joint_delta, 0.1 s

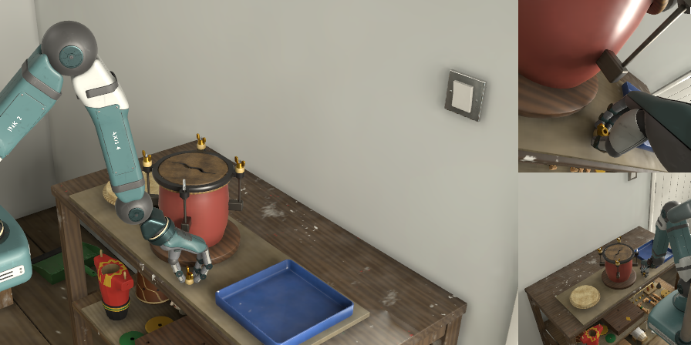R joints 22 34 137 -27 0, 463 -150 28, 0 0 -100, 92 -38 0, 13, tips 15 31 124, 24 58 125, 7 61 126. Torso joints 616. Base. Camera -290 -1314 1029, 56 68 -47, 78 -62 2

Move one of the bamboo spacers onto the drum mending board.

R500500500500500502t500498500i500502500m500502500 B500500500
